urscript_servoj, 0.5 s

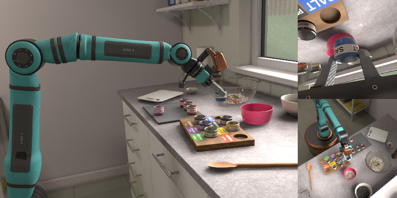R joints 24 5 94 -10 36 18, 782 -353 127, 60 -39 -70, 58 81 5, 44. Camera -75 -1156 410, 52 81 -25, 83 -56 -7
servoj([0.4267, 0.0804, 1.6490, -0.1751, 0.6265, 0.3193])
rq_move(154)

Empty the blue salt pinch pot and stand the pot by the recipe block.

servoj([0.4289, 0.0836, 1.7520, -0.2939, 0.5475, 0.4045])
rq_move(172)
